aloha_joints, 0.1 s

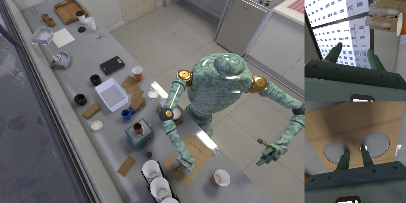R joints 100 22 -115 65 127 -83 98, 592 -181 12, 0 0 -100, -57 -82 0, 31. L joints 76 68 -90 102 36 55 79, 536 222 249, 48 -77 41, 57 -8 -82, 70. Torso joints 329. Base. Camera 765 -319 1199, -48 -11 -87, -14 99 -5
[1.327, 1.189, -1.574, 1.786, 0.620, 0.957, 1.371, 0.64, 1.748, 0.385, -2.001, 1.127, 2.225, -1.453, 1.712, 0.28, 0.329, 0.000, 0.000, 0.000]

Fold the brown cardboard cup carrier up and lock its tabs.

[1.338, 1.172, -1.566, 1.787, 0.639, 0.928, 1.375, 0.64, 1.766, 0.395, -1.999, 1.145, 2.233, -1.466, 1.723, 0.23, 0.329, 0.000, 0.000, 0.000]
